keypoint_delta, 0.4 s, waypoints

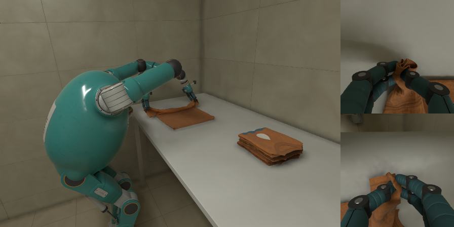R -186 428 1302, -5 95 32, -39 -31 86, 0, tips 0 -8 146, 12 4 148, -12 6 146. L 159 432 1454, 43 87 24, 40 5 -91, 0, tips 0 10 145, 12 -4 147, -12 -3 147. Base. Camera 490, -2 34 94, 100 5 0

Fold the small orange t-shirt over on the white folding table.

R500517508500501492500503492t500528483i500477487m500480489 L497517501502498502502498502t500474486i500520489m500519489 B500500500
